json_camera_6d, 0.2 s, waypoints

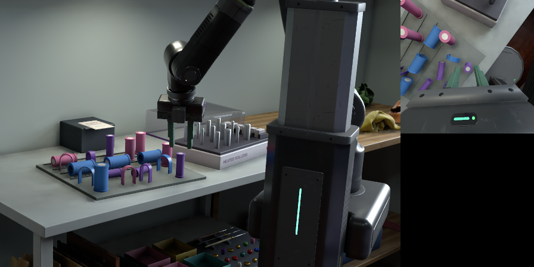R -48 22 1669, -2 88 48, 99 8 -12, 34. Base. Camera 514, 6 -97 -23
{"arm": {"position": [-0.048, 0.022, 1.669], "rotation": [0.143, -0.469, 0.871, 0.989, 0.084, -0.118], "gripper": 0.034}, "base": [0.000, 0.000, 0.000]}

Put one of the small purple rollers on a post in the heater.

{"arm": {"position": [-0.049, 0.026, 1.671], "rotation": [0.136, -0.464, 0.875, 0.990, 0.084, -0.109], "gripper": 0.034}, "base": [0.000, 0.000, 0.000]}
